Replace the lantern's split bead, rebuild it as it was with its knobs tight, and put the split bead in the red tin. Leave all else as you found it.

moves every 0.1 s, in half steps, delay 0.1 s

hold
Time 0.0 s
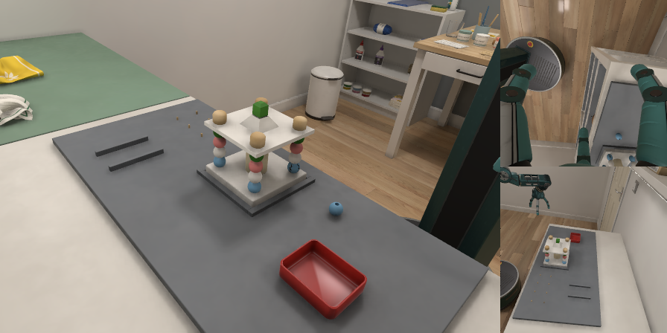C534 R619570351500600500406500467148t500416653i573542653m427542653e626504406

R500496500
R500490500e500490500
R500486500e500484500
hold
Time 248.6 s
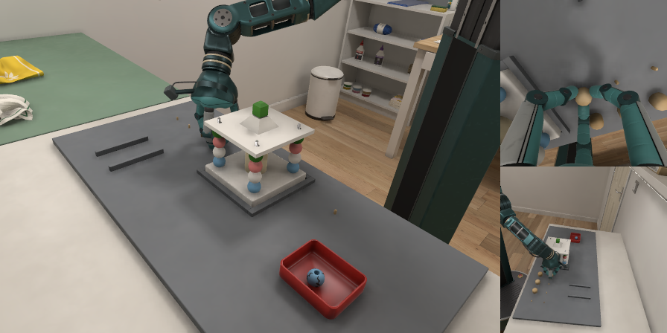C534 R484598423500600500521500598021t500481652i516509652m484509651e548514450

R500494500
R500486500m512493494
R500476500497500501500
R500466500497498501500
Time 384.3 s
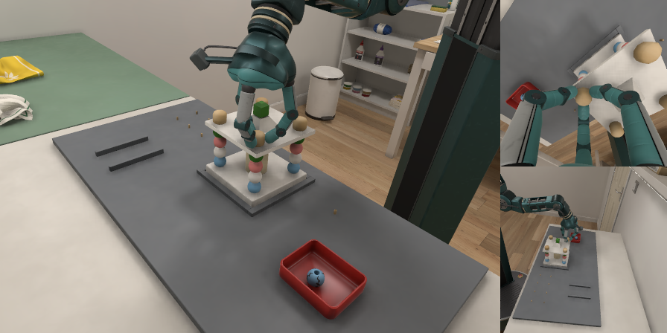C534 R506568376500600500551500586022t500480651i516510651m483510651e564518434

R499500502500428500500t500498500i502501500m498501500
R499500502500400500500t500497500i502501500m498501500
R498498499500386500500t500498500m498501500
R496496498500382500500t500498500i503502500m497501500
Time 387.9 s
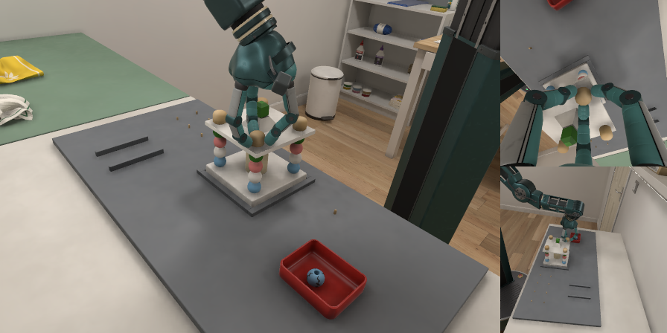C534 R506568375500600500404500526025t500480652i518511652m482510653e541500420

R499502502500558500500t500504498i496498498m505497497
R499502502500594500500t500510495i489494494m512493493
R502502501500614500500t500515494i486492492m517490491
R500500500499618502500t500515493i485491491m517490490
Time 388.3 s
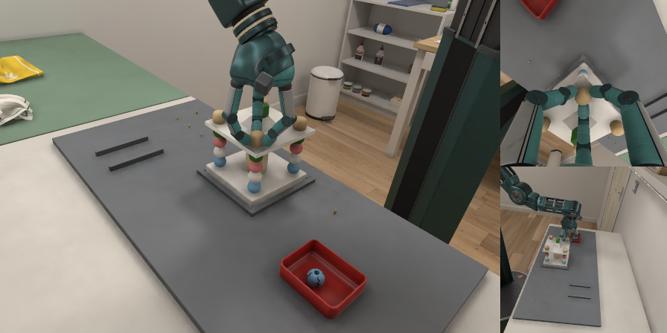C534 R506568376500600500419500559021t500480652i516509651m484509652e545505425

R500500500499618502500t500515493m518489490
R500500500499616502500m517489490
R500500500500616500500t500515493i485491492m517489490
R500500500500612500500t500512495i489493494m513492493
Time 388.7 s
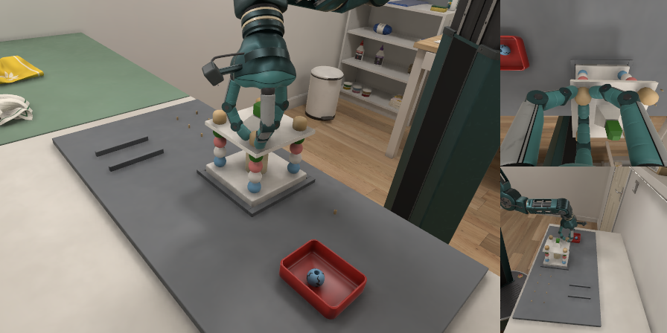C534 R506568376499600501489499599020t500481652i516509651m484509652e557515433

R500498500497590501500t500504498i496498498m505497498
R500498500499560502500t500499500i501500500m499500500
R498500499500514500500t500499500i501501500
R498500499500478500500t500498500i501501500m499501500
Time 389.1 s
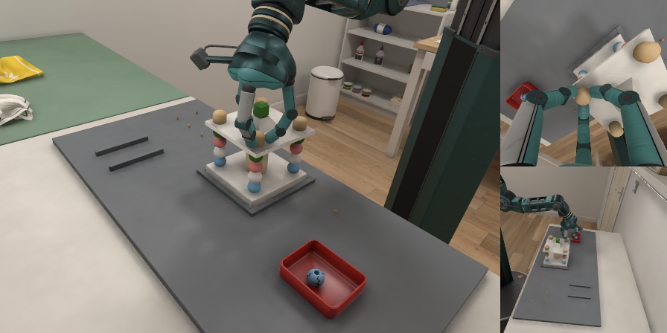C534 R506568376500600500551500586022t500480652i516509651m483510652e564518435

R500500500500474500500t500498500i502501500m499501500
R500500500500488500500t500495500i505503500m496502500
Rt500495500m495503499
Ri504502501m496502500
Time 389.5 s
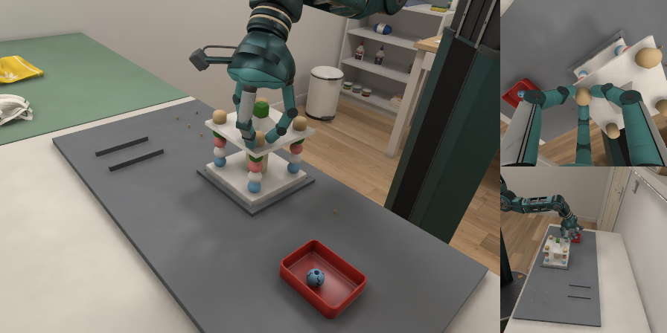C534 R506568376499600500541500591028t500477652i519511651m481511652e563518434

hold
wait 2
R502500501
hold
R502500501
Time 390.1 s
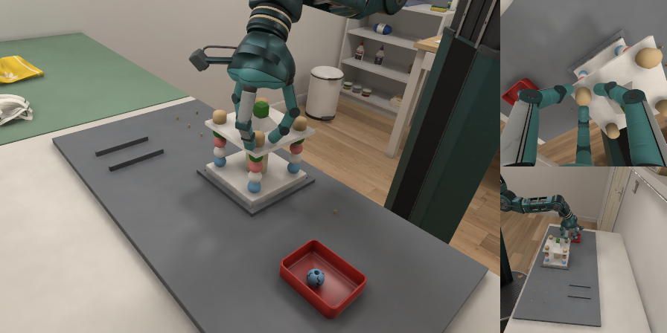C534 R506568376500600500541500591036t500473652i523513652m477513652e563518435

hold
hold
R499500502500454500500
R499500502500406500500
R498500499500384500500
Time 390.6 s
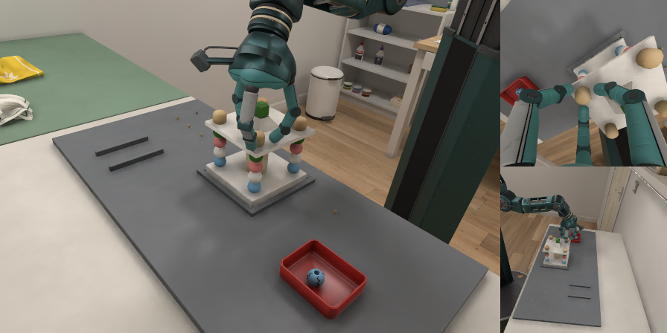C534 R506568376500600501531500595036t500473652i523513652m477513652e562517435

R498500499500382500500
R498500499500384500500
R499498497500384500500t500503500i498499500m502499500
R498498499501382498500t500505500i496498500m504498500
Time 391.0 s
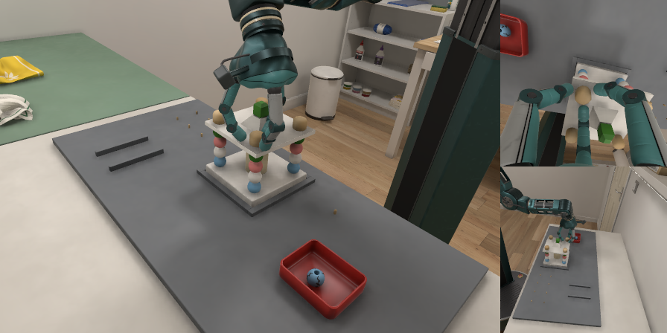C534 R506568376499600500450499587036t500473652i523513652m477513652e552511430

R500498500501388498500m504498500
R500498500499422497500t500505500i496498500m504498500
R501500498498460499500t500505500i496498500m504498500
R500500500500492500500i496497500m504498500
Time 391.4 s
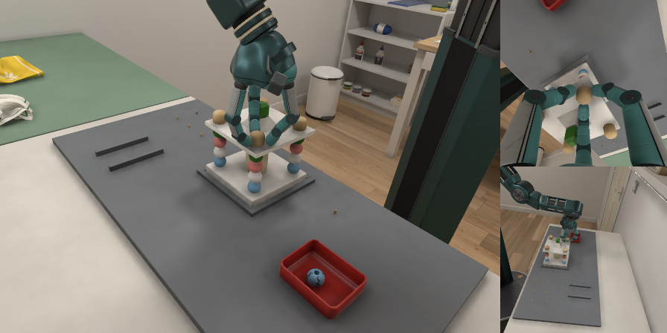C534 R506568376500600499405500531027t500479652i519511652m481511652e542501421

R500500500502518501500t500502498i496498498m503498498
R499500502502558501500t500505497i492495496m507496496
R499500502500594500500t500509496i488493493m511494494
R501500503498614499500t500510496i487492493m513493494
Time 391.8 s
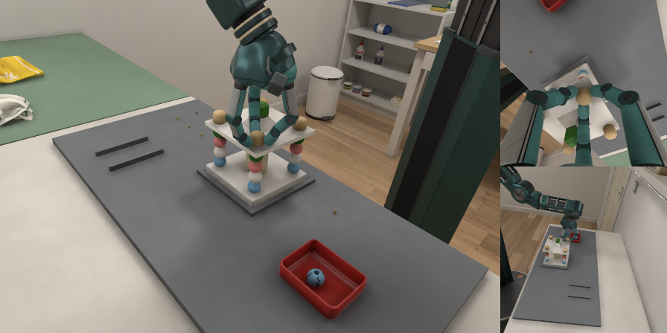C534 R506568375499600500409499542022t500481652i517510652m483510652e543502422

R501500503499618502500t500512495i486492492m514492493
R501500503499618502500t500513494i484491491m515491492
R501500503499618502500t500514493i483490490m515491491
R501500503500618500500
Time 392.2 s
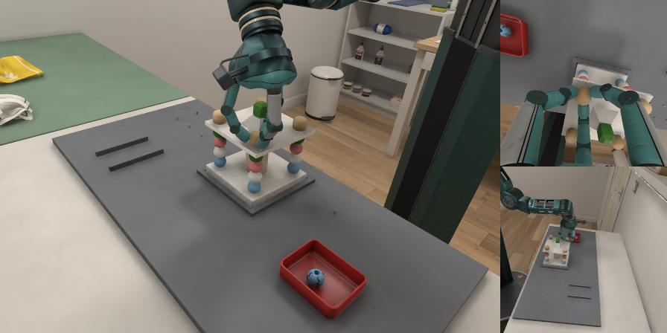C534 R506568376500600501468499595020t500481652i516509652m485509651e554513431

R502500501499614502500t500511495i488493493m511493494
R500500500499592502500t500504498i496497498m504498498
R500498500499560502500t500499500i501500500m499500500
R499498502499514502500t500499500i501501500
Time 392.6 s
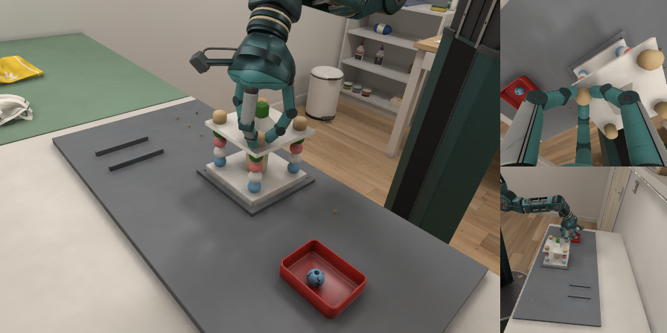C534 R506568376500600500543499590021t500481652i517510651m484509651e563518434

R499500502499470502500t500498500i502501500m499501500
R499502502500428500500t500498500i502501500m498501500
R500500500500400500500t500495500i504502500m495503500
R500500500500386500500t500495500i504502500m495503500
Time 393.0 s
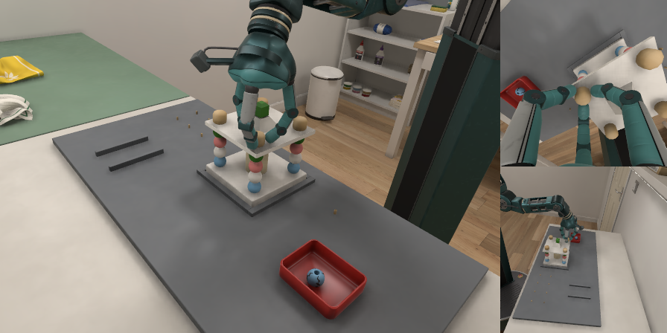C534 R506568376500600500530500595026t500477652i519511652m482510652e562517435

R498498499500382500500m496502501
R496498498500382500500t500499500i502501501
R496498498500382500500t500503500i499499501m501499501
R498500499500382500500t500509500i494496500m504498500
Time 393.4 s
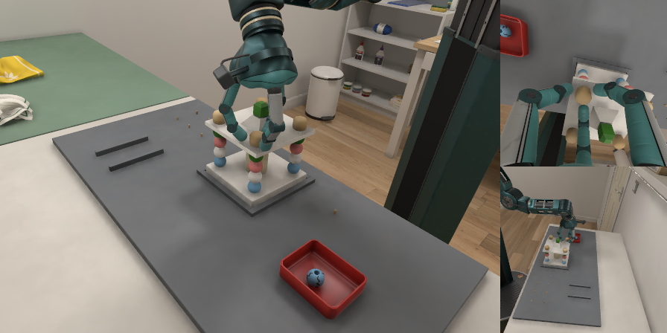C534 R506568376499600500450499587036t500473652i522513652m478513652e551511430

R500500500501390498500t500505500i496498500m505497500
R503498499501422498500t500505500i495497500m505497500
R502498501501460498500t500500499i496498500m505497500
R502500501500492500500t500505498i494497497m505497497
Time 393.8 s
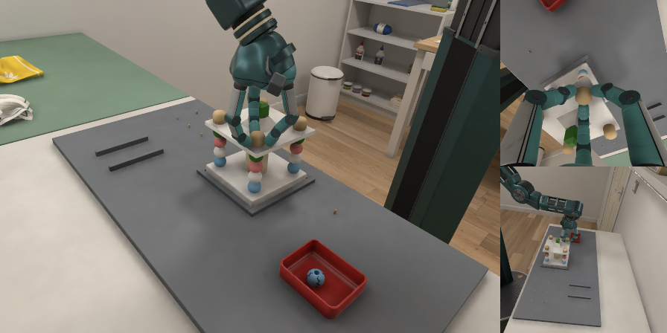C534 R506568376500600500405500531026t500479653i518511653m482510653e541501421

R499500502500518500500t500508496i490494494m509495494
R499500502500558500500t500509497i489493494m509495494
R499500502500594500500t500509496i487493493m511494494
R499500502499614502500t500511496i486492493m512493494
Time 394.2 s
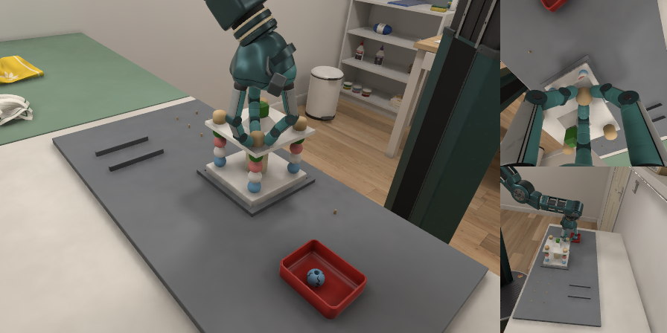C534 R506568376500600500409500542021t500481652i517510652m484509651e543502422

R499498502499618502500t500512494i484491491m514492492
R499498502499620502500t500513494i483490490m516491491
R499500502500620500500
R501500503499620502500
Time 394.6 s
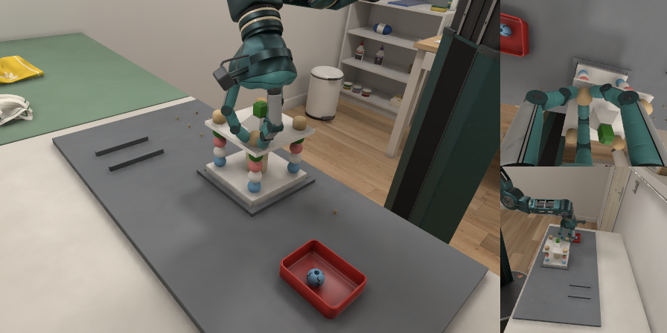C534 R506568376500600501468499595020t500481651i516510652m484509651e554513431

R501500503499614502500t500510496i487492493m512493494
R501498503499592502500t500503499i496497498m504498498
R499498502499560502500t500499500i501500500m499500500
R499498502499514502500t500499500i501501500
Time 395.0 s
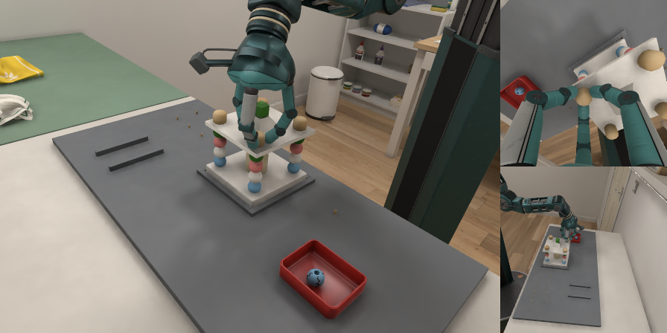C534 R506568375500600501543499590021t500481652i517510652m484509651e563518434

R499498502499472502500t500498500i502501500m499501500
R499500502500428500500i502501500m499501500
R499500502500400500500t500497499i504502500m497502499
R500500500500386500500t500497499m497502499
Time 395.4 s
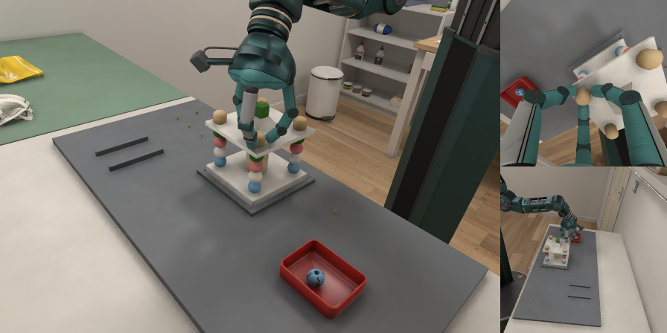C534 R506568376500600501530500595026t500478652i519511652m482510652e562517434

R498500499500382500500
R498500499500382500500t500498501m498501501
R498498499498384499500t500500501i499499500m500500501
R498498499500384500500t500506501i497498501m505497502
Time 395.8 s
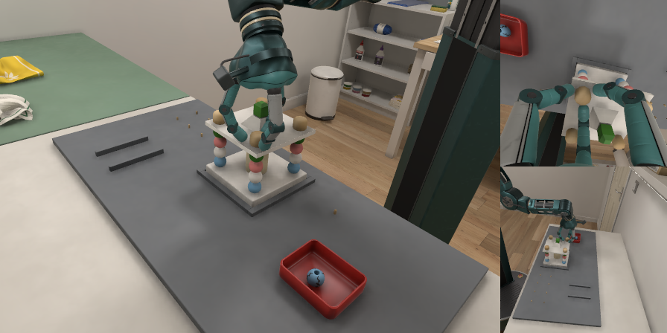C534 R506569376499600500450499587033t500475651i522512652m479512651e551511430

R498498499500390500500t500504501m503498501
R501498498501420498500t500505500i496498500m504498500
R502500501501460498500t500500499i495497500m504498500
R500500500500492500500t500504498i495497498m506497498
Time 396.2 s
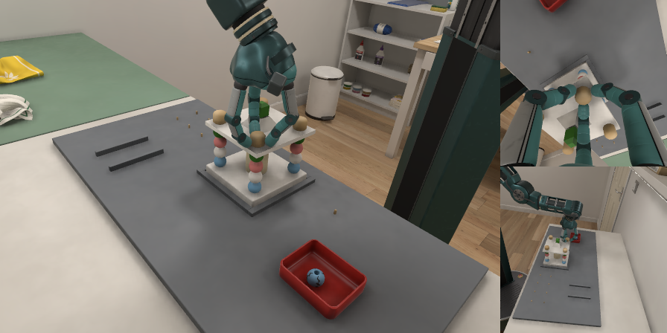C534 R506568376500600499405500531026t500478653i519511653m482510653e541501421

R500500500500510500500t500508497i491495495m511494495
Rt500511495i488493492m513492492
Rt500510496i488493493
R500498500500502500500
